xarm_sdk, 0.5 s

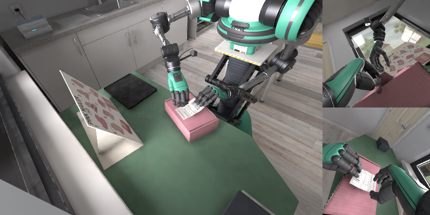R 524 7 123, 0 2 -100, 46 89 2, 29, tips 15 25 124, 21 69 125, 4 69 125, -12 70 122, -27 72 109. L 463 52 95, 89 -26 -38, -35 15 -93, 0, tips 16 -42 124, 22 -53 125, 5 -53 124, -12 -49 120, -27 -51 109. Base. Camera 934 382 643, -43 -56 -71, -73 67 -9
right.set_servo_cartesian([523.9, 7.4, 123.2, 179.0, -0.2, 152.8])
right.set_gripper_position(258)
right.move_thumb(15.1, 24.8, 124.1)
right.move_index(21.3, 69.0, 125.2)
right.move_middle(4.1, 68.8, 125.3)
right.move_ring(-12.3, 69.8, 121.8)
right.move_little(-27.1, 71.9, 109.2)
left.set_servo_cartesian([462.6, 51.7, 95.3, -112.2, 2.5, -107.1])
left.set_gripper_position(0)
left.move_thumb(16.3, -41.8, 123.6)
left.move_index(21.5, -53.0, 124.9)
left.move_middle(4.8, -52.6, 124.4)
left.move_ring(-12.2, -49.0, 120.5)
left.move_little(-27.2, -51.1, 109.4)
base.move(0.0, 0.0, 0.0)

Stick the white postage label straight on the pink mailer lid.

right.set_servo_cartesian([531.7, 32.0, 83.2, 179.4, -0.3, 153.5])
right.set_gripper_position(257)
right.move_thumb(15.3, 24.7, 124.2)
right.move_index(21.3, 68.6, 125.2)
right.move_middle(4.1, 68.2, 125.3)
right.move_ring(-13.0, 69.5, 121.8)
right.move_little(-27.1, 71.7, 109.2)
left.set_servo_cartesian([462.5, 51.9, 95.4, -112.1, 2.5, -107.2])
left.move_thumb(18.0, -50.1, 120.7)
left.move_index(20.6, -45.4, 122.0)
left.move_middle(4.9, -48.3, 122.1)
left.move_ring(-12.3, -48.8, 120.3)
left.move_little(-27.2, -51.0, 109.4)
base.move(-0.1, 0.0, 0.0)
